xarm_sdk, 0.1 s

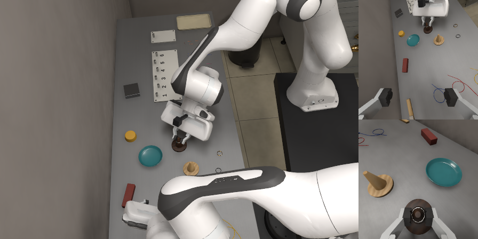R 600 -45 866, 40 72 -57, 87 -49 -2, 20. L 620 295 1073, 16 -70 -70, -95 9 -31, 80. Camera 523 591 1944, 6 -56 -83, -100 -5 -4
right.set_servo_cartesian([599.6, -45.3, 866.1, -178.2, -55.0, 58.9])
right.set_gripper_position(212)
left.set_servo_cartesian([620.3, 295.3, 1072.5, -155.9, -40.2, -111.7])
left.set_gripper_position(850)

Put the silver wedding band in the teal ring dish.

right.set_servo_cartesian([600.7, -46.1, 868.0, -168.2, -54.3, 50.7])
right.set_gripper_position(4)
left.set_servo_cartesian([620.3, 295.4, 1072.5, -155.9, -40.2, -111.7])
